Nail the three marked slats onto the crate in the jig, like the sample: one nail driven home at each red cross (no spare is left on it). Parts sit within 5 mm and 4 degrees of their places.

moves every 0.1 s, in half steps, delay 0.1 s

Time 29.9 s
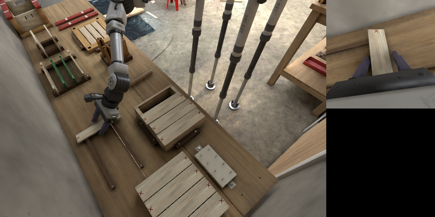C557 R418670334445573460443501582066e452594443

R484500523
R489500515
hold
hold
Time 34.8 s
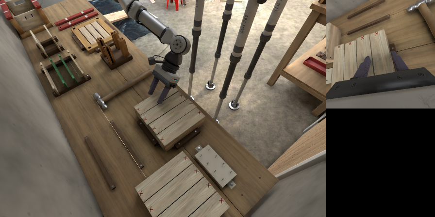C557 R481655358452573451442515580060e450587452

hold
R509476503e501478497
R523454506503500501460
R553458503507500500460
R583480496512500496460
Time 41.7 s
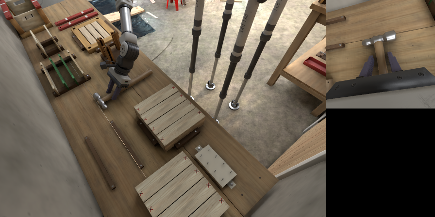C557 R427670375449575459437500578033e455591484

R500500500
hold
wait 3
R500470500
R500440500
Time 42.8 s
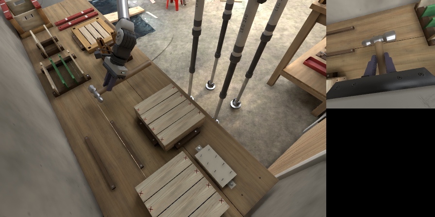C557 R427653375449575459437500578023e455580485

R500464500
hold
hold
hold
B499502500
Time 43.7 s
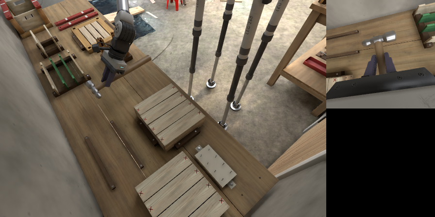C557 R428647374449575459437501578023e458574485

B493529499
B492533500
B491537499
B490540499
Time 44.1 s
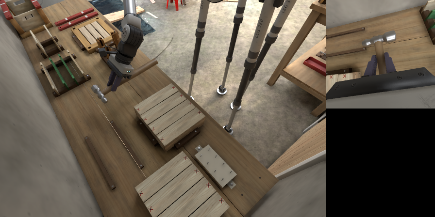C557 R437647367449575459438501578023e467574478

B489543499
B489544499
B489545499
B489544498
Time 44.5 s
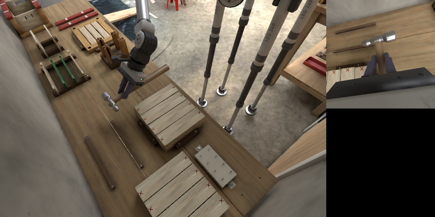C557 R450647356449575459438500578023e481574467

B489543499
B490541499
B490539499
B491535499
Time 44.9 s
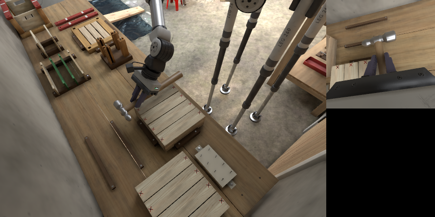C557 R464647345449575459438500579023e494574456

B492531499
B494526499
B495520499
B497514500
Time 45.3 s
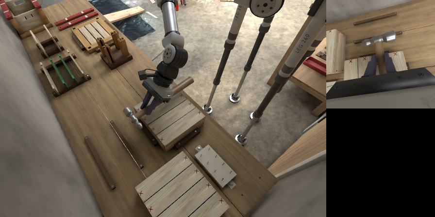C557 R474647337448575459438500579023e505574447

B498508500
hold
hold
hold
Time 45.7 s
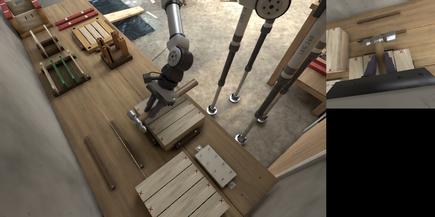C557 R477647334448575459438500579023e508574445

hold
hold
E495501
E475505
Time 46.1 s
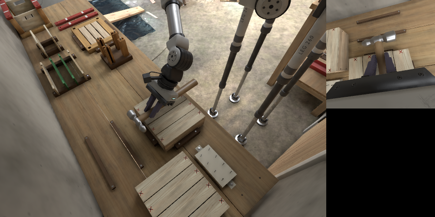C557 R477647334448575459438500579023e508574445

E448511
E427515
E428515
E450510
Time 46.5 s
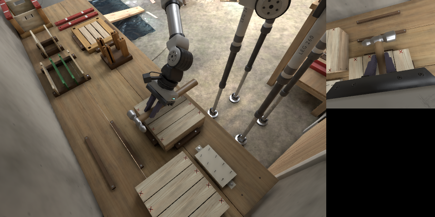C557 R477647334448575459438500579023e508574445

hold
hold
hold
hold
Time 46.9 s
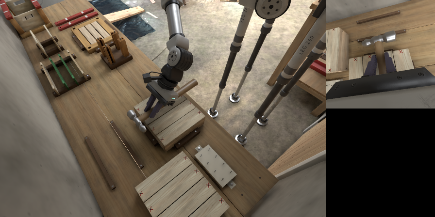C557 R477647334448575459438500579023e508574445

hold
hold
R502494497499488502500
R502492494499476502500
R502494494500468500500
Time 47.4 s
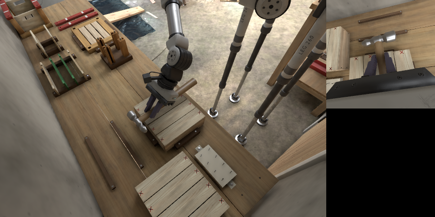C557 R477647333451575456434501575023e508574445

R503496492500464500500
R504496491500462500500
R506496492499462502500
R505496494499462502500
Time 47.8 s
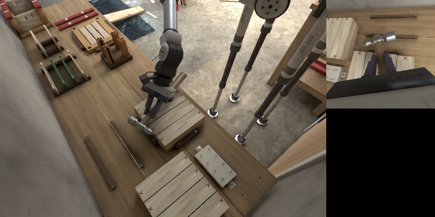C557 R478647332464576445417501556023e510570448

R506496492499462502500e506470492
R503496492500462503500e503490500
R503496492500462503500e498518506
R505498494499462502500e495542514
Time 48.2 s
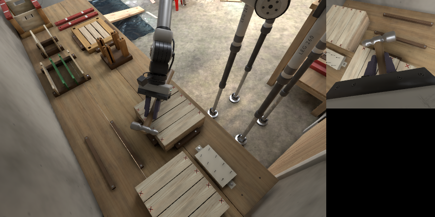C557 R479647330480575438405500531023e511565448

R505496494499462502500
R506496495500462500500
R505496494500462500500
R505498494499460502500
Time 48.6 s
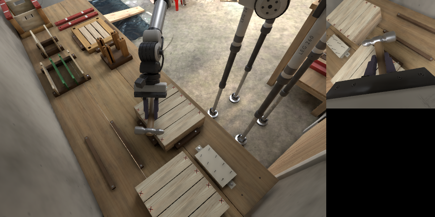C557 R480646329498576435400501504023e510576451

R506498495499460502500
R506496495497462500500
R505496496497462500500
R507498497497462500500
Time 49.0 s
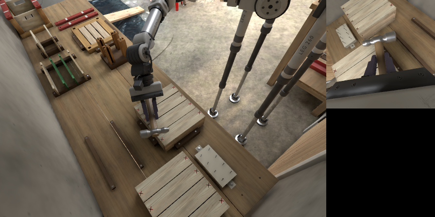C557 R481646327516575436403501476023e508589449

R507498497499462502500
R505496496499462502500
R504500498500464500500
R501514498500472500500
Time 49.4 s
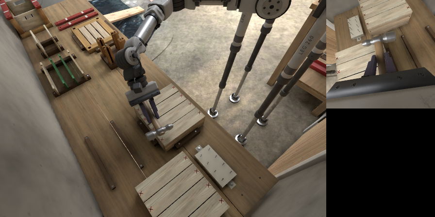C557 R482646327533575442413500450023e506595442

R501528498500482500500
R503524500
hold
hold
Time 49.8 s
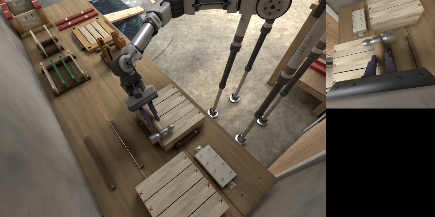C557 R483651327539575447419500441023e505599437

R499496502498498499500
hold
hold
hold
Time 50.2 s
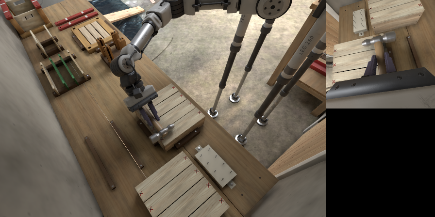C557 R482651327540575447420500440023e505599437

hold
hold
hold
R499496502
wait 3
R500506500
R501516498
R501516498
